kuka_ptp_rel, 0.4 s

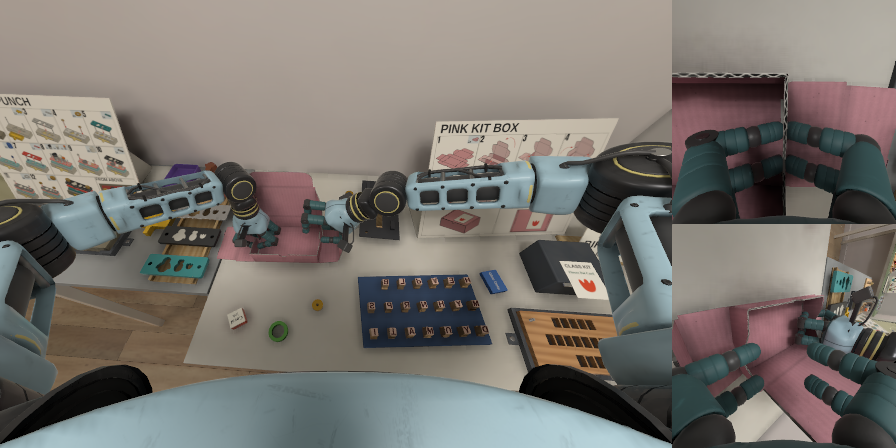R joints 90 34 -113 107 101 -23 -26, 428 58 88, 7 72 -69, 2 69 73, 40, tips 19 -28 113, 19 28 112, -19 28 112, -19 -28 112. L joints 72 48 -95 97 81 -79 -42, 440 212 -6, -12 0 -99, 3 100 0, 0, tips 19 7 107, 19 -7 107, -19 -6 106, -19 7 106. Torso joints 679. Base. Head 0 56. Camera 123 0 567, 56 0 -83, 0 -100 0

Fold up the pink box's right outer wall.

R: PTP_REL {A1 7.01, A2 5.73, A3 -8.04, A4 11.01, A5 -32.67, A6 -7.22, A7 33.34}
L: PTP_REL {A1 -0.01, A2 -0.07, A3 -0.07, A4 -0.14, A5 0.02, A6 0.07, A7 -0.06}
